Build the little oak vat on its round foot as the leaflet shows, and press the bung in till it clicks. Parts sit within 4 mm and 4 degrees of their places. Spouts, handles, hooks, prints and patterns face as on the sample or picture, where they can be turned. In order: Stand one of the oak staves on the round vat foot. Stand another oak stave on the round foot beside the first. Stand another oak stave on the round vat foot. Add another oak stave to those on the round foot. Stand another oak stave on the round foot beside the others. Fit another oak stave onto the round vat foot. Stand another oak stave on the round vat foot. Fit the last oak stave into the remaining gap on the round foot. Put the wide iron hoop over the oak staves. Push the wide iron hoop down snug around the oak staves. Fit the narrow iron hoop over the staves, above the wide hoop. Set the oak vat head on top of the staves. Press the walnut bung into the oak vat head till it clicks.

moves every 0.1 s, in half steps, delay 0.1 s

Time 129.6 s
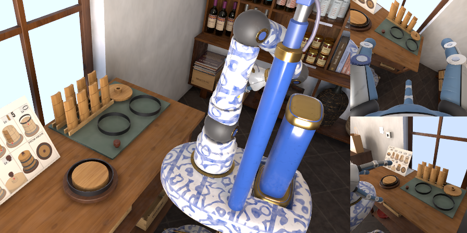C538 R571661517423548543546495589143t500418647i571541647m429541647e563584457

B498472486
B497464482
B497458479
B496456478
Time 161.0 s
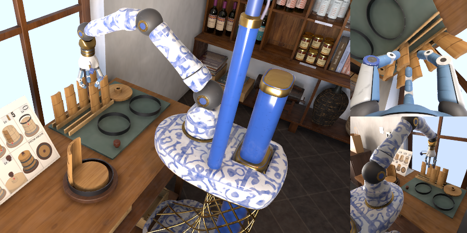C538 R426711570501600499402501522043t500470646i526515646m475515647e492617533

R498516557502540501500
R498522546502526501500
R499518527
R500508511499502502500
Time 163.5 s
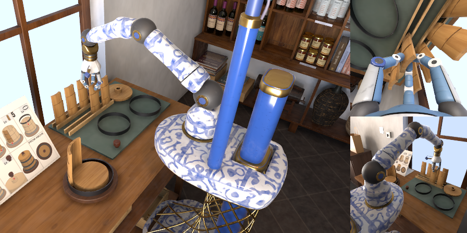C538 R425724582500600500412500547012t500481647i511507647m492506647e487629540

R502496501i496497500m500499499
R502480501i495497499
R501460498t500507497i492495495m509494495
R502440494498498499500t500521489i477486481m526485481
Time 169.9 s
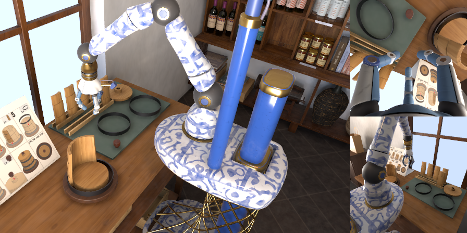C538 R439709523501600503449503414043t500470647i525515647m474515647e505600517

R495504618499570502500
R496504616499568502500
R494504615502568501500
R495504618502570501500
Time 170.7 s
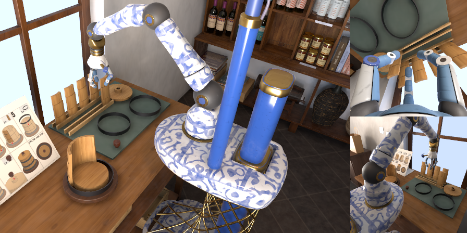C538 R436711574502600500400502502043t500470647i525515647m474515647e497613535

R494506604501560503500
R496516582501542503500
R499524555501522503500
R499518527502508501500
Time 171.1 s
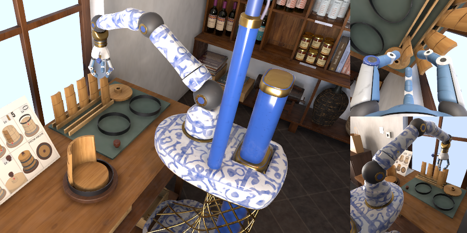C538 R435713596501600499410501544043t500470647i525515647m474515647e493626545

R498508510502502501500
R499502502
hold
R500500500
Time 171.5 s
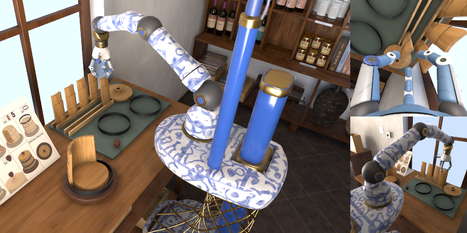C538 R434716600500600500412501548043t500470647i525515647m474515647e492630548

hold
hold
R502506501t500505500i496498500m505497500
R501512503
R502522501t500505500i496498500
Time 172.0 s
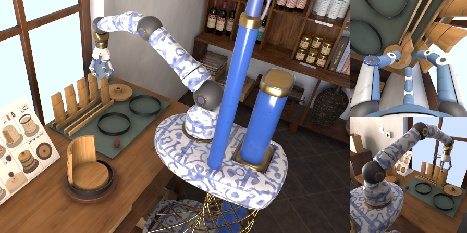C538 R435717600500600500412500548040t500473647i524514647m476514647e492630548

R502530501t500505500i496498500m505497500
R500528500t500505500i496498500m505497500
R501522498t500505500i496497500m505497500
R503516499t500505500i496497500m505497500
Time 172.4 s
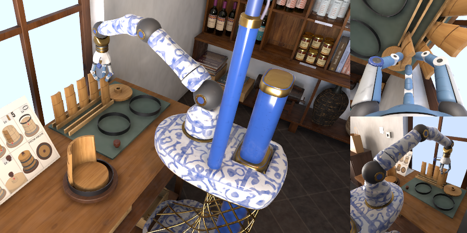C538 R435722600500600500412500548028t500479647i520511647m482510647e491632549

R503508499t500505500i496497500m505497500
Rt500505500i495498500m505497500
R501500498t500500499i495498500m505497500
Rt500499499i495497499m506496499
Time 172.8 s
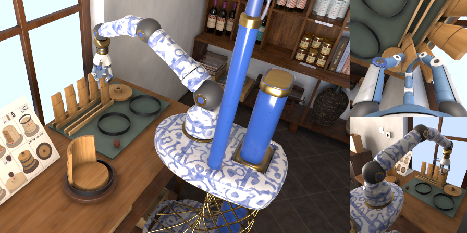C538 R435724600500600500412500548018t500483647i515509647m487508647e491632549

Ri495496499m506496499
Ri495496500m506496499
Rm505497500
Ri496497500m505497500
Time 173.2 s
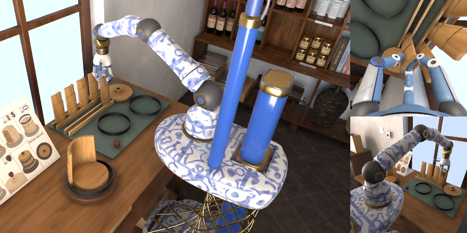C538 R435724600500600500412500548012t500481647i511507647m492505647e491632549

Ri495497499
R502496501i495497499m501498499
R502478501t500514494i483490488m517489487
R501458498t500526485i470482472m532481470
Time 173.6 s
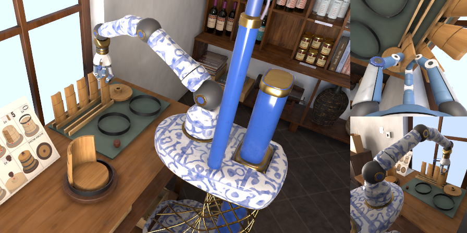C538 R435723600500600500412500548008t500480647i507504648m494504648e491632549

R502438494t500535476i462478457m540477454
R504432484498504499500i463479459m539478456
R511450459498512499500
R518474434500520500500
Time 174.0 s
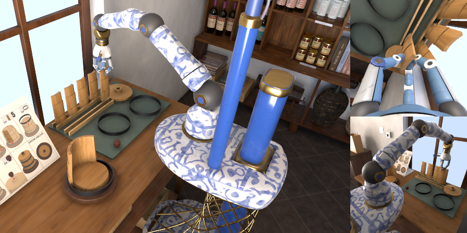C538 R436711597500600499413500550003t500483645i505503645m496503646e493626546

R525488409500528500500t500532478
R529496391498532499500
R530500381498534499500
R530498383498534499500
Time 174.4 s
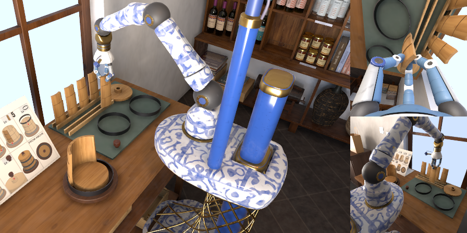C538 R441709576500600500426500567003t500483645i505503645m496503646e498611534

R532498384498536499500
R530500383498536499500
R530500383498534499500
R530498383496534499500
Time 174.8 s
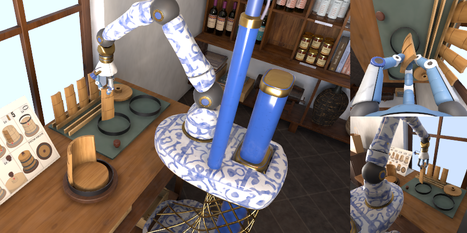C538 R448709551499600500446500584003t500483645i505503645m496503646e505600519

R530498381496536499500
R530500383498536499500
R530500381499536497500
R530498383496534499500
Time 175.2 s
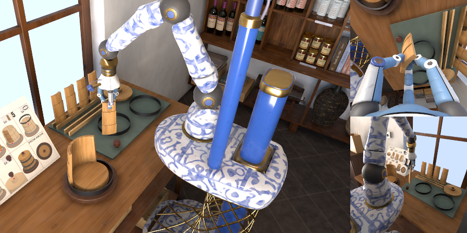C538 R455709525499600499470501595003t500483645i505503645m496503646e513594506

R530498383496534499500
R527500384498536499500
R514500380498536499500
R500498379498536499500
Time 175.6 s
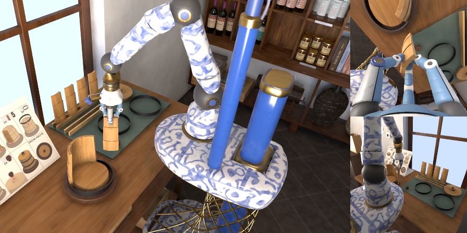C538 R461709503499600499492501600003t500483645i505503645m496503646e520590497

R481498382498538499500
R467500386496538501500
R456500388496536501500e470524442
R451500395497534501500
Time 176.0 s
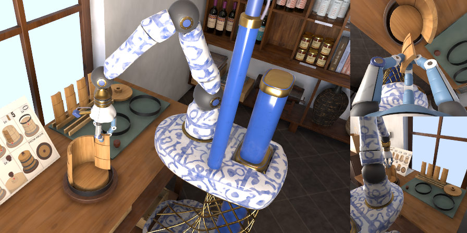C538 R457709474499600498523502597003t500483645i505503645m496503646e518592488

R451502412499530502500
R453504432497526501500
R450508456497518501500
R449512477497512501500
